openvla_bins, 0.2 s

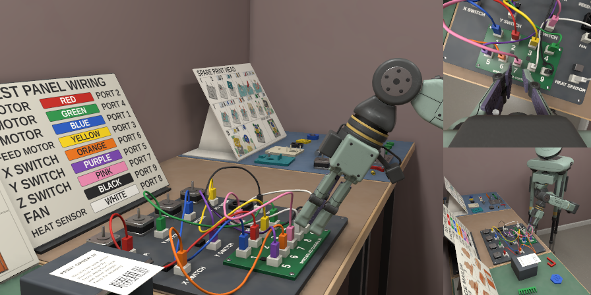R 146 111 786, -46 84 27, 16 -22 96, 21. Base. Camera 1199, 0 -98 -22

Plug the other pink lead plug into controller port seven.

141 105 121 120 138 85 44 128 128 128
